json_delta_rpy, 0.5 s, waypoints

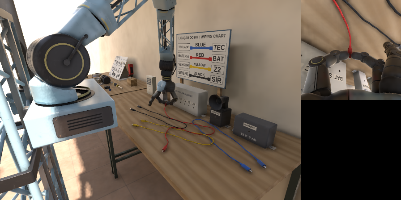R 622 367 41, 5 19 -98, -72 68 9, 4, tips 0 -17 159, 30 100 173, 0 11 160, -30 101 174. Camera 78 -540 451, 41 85 -34, 89 -45 -5

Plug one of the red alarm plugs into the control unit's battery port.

{"arm": {"position": {"x": -22.0, "y": -23.6, "z": -15.3}, "rotation": {"roll": -7.8, "pitch": 3.4, "yaw": 29.3}, "grip": 0.00, "thumb": {"thumb_x": 0.0, "thumb_y": 18.5, "thumb_z": -12.5}, "index": {"index_x": 0.0, "index_y": -3.9, "index_z": 2.4}, "middle": {"middle_x": 0.0, "middle_y": -25.0, "middle_z": -18.0}, "ring": {"ring_x": 0.0, "ring_y": -4.4, "ring_z": 1.6}}}
